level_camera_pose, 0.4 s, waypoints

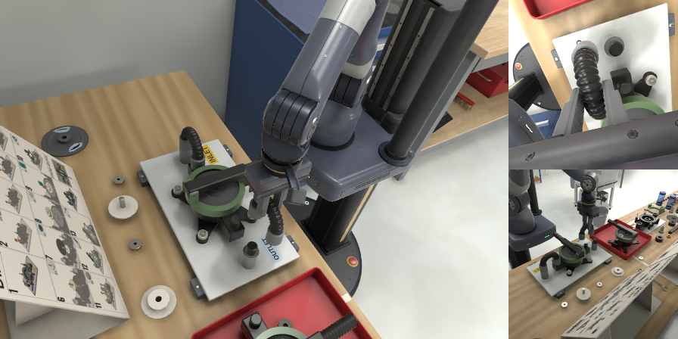R 108 598 450, 1 100 0, -86 1 -51, 25. Base. Camera 740, 10 74 67, 99 -13 0
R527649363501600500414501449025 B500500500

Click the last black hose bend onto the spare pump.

R516650359501600500414501449000
